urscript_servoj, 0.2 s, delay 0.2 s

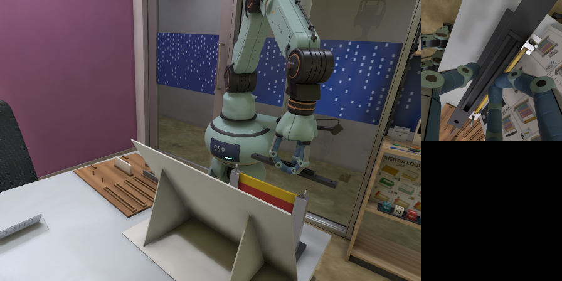R joints -41 31 91 -3 56 50, 384 348 220, -7 -1 -100, 99 -13 -7, 15, tips 0 -24 147, 6 9 141, -7 9 141. Torso joints 282. Base. Camera 994 461 491, -82 -47 -34, -52 85 7
servoj([-0.7071, 0.5464, 1.5867, -0.0552, 0.9710, 0.8710])
rq_move(228)
set_thumb([0.000, -0.024, 0.147])
set_index([0.006, 0.009, 0.141])
set_middle([-0.007, 0.009, 0.141])
set_torso([0.282])
set_base([0.000, 0.000, 0.0000])

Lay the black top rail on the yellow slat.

servoj([-0.6815, 0.5455, 1.5876, -0.0318, 0.9736, 0.8299])
rq_move(255)
set_thumb([0.000, -0.003, 0.138])
set_index([-0.003, -0.002, 0.134])
set_middle([0.003, -0.002, 0.134])
